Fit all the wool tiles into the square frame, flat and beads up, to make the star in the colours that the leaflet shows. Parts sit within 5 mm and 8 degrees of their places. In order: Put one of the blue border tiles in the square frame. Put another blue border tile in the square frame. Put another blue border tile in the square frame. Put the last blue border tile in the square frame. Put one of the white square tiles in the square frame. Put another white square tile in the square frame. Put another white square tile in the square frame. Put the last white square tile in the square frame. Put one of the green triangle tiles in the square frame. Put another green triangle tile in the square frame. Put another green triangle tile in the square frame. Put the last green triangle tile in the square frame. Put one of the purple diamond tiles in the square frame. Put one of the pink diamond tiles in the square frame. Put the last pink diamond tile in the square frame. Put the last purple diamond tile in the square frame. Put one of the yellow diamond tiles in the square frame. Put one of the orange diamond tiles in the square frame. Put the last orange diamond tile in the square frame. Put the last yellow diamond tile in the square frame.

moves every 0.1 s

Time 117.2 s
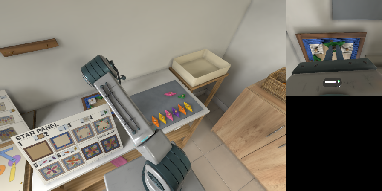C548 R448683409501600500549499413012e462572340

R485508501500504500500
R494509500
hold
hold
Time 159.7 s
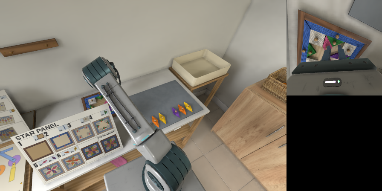C548 R445685408501600500582499442024e464572341

R552496488500485500500e524474502
R552498488499485500500
R552499488499485499500
R553500489500486499500
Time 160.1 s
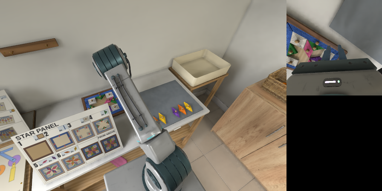C548 R468684402501600500592499461024e475561342

R552500488500486500500
R552500488500485500500
R553500488500485499500
R553500489500485499500
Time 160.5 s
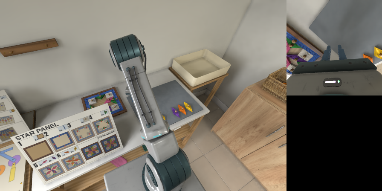C548 R490684397501600500598499482024e489554345

R552499489499486500500
R552499488499486500500
R553499488500485500500
R552500488500485500500
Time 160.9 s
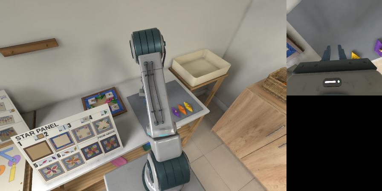C548 R512684392501600500600499504024e506550346

R553500489500486500500
R553500488500486499500
R552500488500485499500
R552500488500485500500
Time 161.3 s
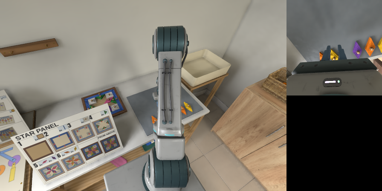C548 R534684387501600500597499525024e523548346

R553501489500486500500
R551502489500486500500
R542503490500489500500
R531504493500493500500
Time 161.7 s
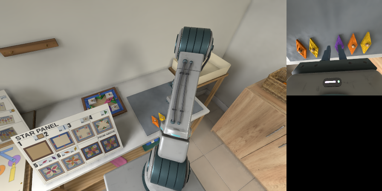C548 R554685382501600500590499544024e540548343

R518506496
R507508498500499499500
hold
R500502500500500500500
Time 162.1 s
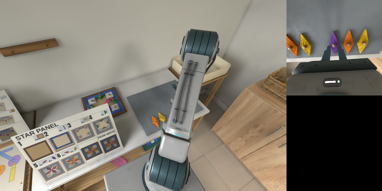C548 R559687381501600500589499546024e543550344

hold
hold
hold
R499506500500502500500
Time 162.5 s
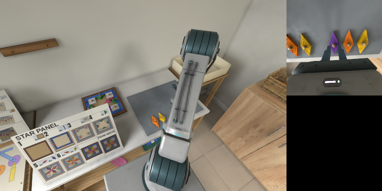C548 R559687381501600500589499546024e544550344

R499512500500503500500
R500514501
R500511500
R500506500
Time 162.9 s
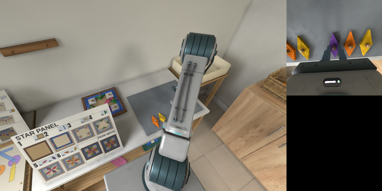C548 R559693381501600500590499544024e544554347

hold
hold
hold
R500500500500500500477
hold
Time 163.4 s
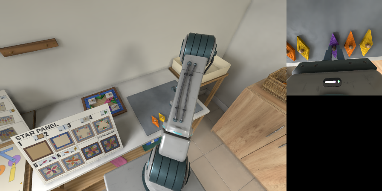C548 R559693381501600500590499544012e544554347

hold
hold
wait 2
R500493500
R498485500
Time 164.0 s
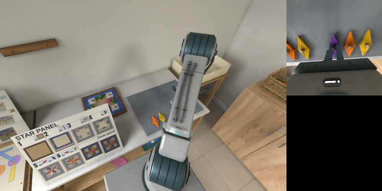C548 R559691381501600500590499544012e544553346

R486478502
R472476504500499500500
R458481508499497500500
R449489510499495500500
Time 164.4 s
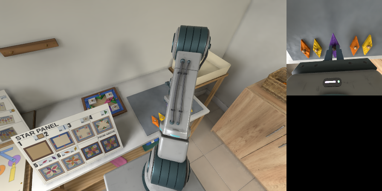C548 R546682384501600500589499546012e536547343

R445496510500495500500
R444498510500495500500
R444499510500495500500
R444500510500495501500
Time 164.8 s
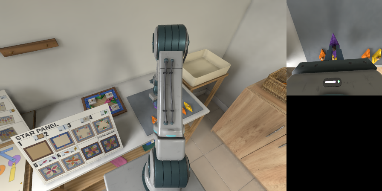C548 R522682388501600500585499553012e520546344

R444500510500495501500
R445500510500496500500
R445500511500496500500
R444500511500495501500
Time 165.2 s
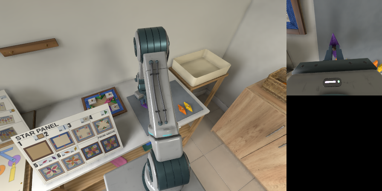C548 R499682393501600500581499558012e507549345

R444500510500495501500
R445500510500495500500
R444500510500495500500
R445500510500495500500e467513499
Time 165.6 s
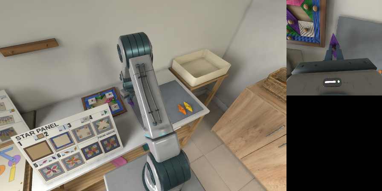C548 R475682397501600499577500564012e494553346

R445500510501495500500
R444500510501495501500
R444500510500496501500
R445500511500496500500
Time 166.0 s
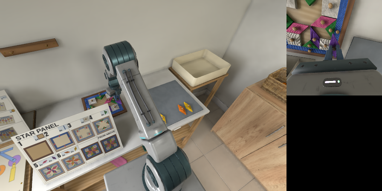C548 R452682402501600500572500569012e481561345

R445500511500495500500
R445500510500495501500
R445501510500495501500
R447503510500495500500
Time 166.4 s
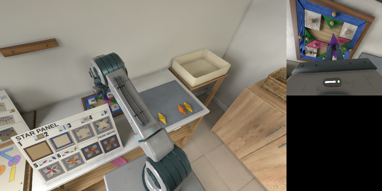C548 R428682406501600499567500575012e470572346

R456505509
R468506507501498501500
R482507504
R493508501
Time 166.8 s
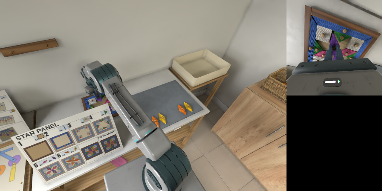C548 R417685409501600500565500576012e463584347

R499506500500500500500
hold
hold
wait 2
R500506500
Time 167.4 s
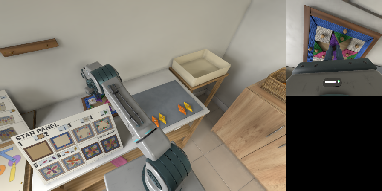C548 R417686409501600500565500576012e463585347

R501512499
R501515499
R500512500500499500500
R499508501
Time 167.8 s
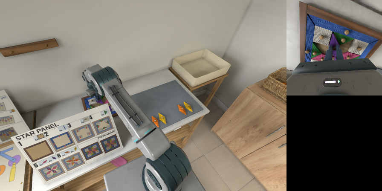C548 R417692409501600500564500577012e462588348

R499506501
R500504500
R500503500
hold
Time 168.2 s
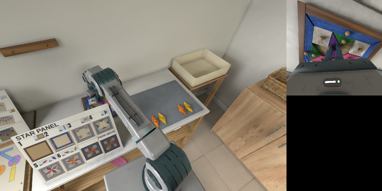C548 R416694409501600500564500577012e462590348

hold
R500500500
hold
R500500500500500500513
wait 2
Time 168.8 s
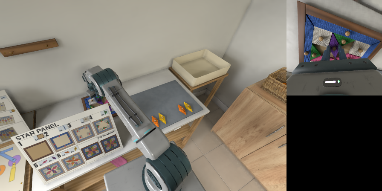C548 R416694409501600500564500577025e462590348

hold
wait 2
R500492500
R503484499
R516479494500502500500
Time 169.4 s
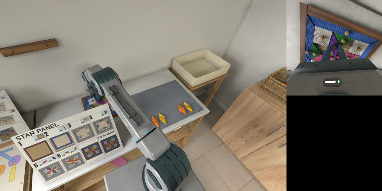C548 R417691409501600500564500577025e463588348

R532481489500503500500
R545486486500504500500
R551493483500505500500
R553497482500505499500
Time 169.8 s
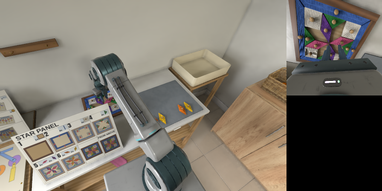C548 R434685403500600500568500573025e470570346

R554499482500505499500
R554499482499506500500
R554500482499506500500
R554500483500505500500
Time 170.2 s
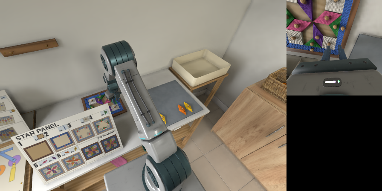C548 R456684395500600500574500567025e481559344

R554500482500505499500
R554499482500506499500
R554500482499506500500
R554500482499505500500
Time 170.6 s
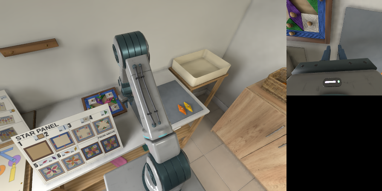C548 R479684387501600500579499561025e493551343

R555500482500505500500
R554500482500506499500
R554500482500506499500
R554500483500505500500
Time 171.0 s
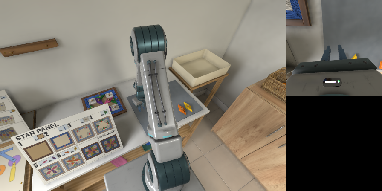C548 R502684380501600500584499554025e506546342

R555500483500505500500
R555501482499506500500
R552502482499506500500
R543503485500504499500
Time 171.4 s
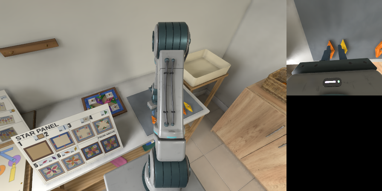C548 R525685372500600499588500547025e522544341

R533504490500503499500
R518506494
R508508498
hold
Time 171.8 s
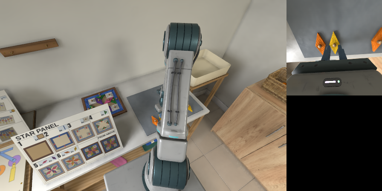C548 R534687369501600499589500545025e528545342

R500502500
hold
hold
hold
R500506500
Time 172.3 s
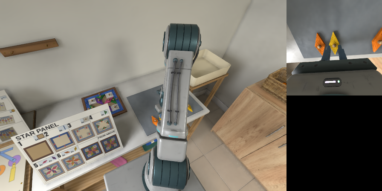C548 R534688369501600499589499545025e528545343

R500512499500501500500
R500513500
R500510500
R500506500
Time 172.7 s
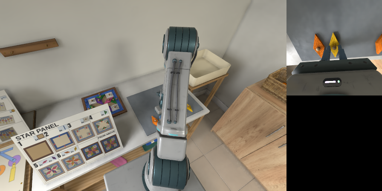C548 R534693369501600499590499544025e529549346

hold
hold
hold
R500500500500500500476
hold
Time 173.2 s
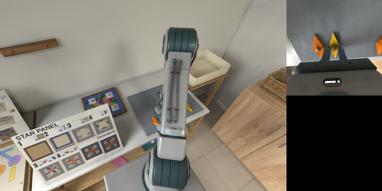C548 R534693369501600499590499544016e529549347

hold
hold
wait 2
R500492500
R498484500
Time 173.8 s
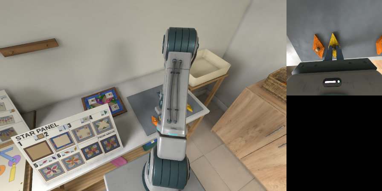C548 R534692369501600499590499544012e529549346

R487478502500501500500
R473477504500503500500
R458482507500504500500
R449489508500505500500
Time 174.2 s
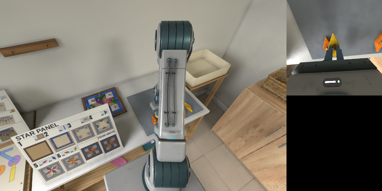C548 R524683371501600500591499541012e520542340

R445495509500505500500
R445498510500505501500
R445500509500505501500
R445500509500506501500
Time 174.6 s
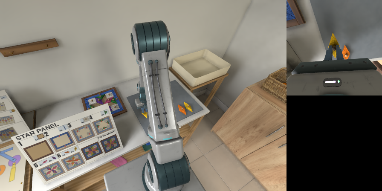C548 R501682375501600499594499534012e503543339

R444500509500506500500e458508494
R445500510500506500500
R445500509501505500500
R445500509501505501500
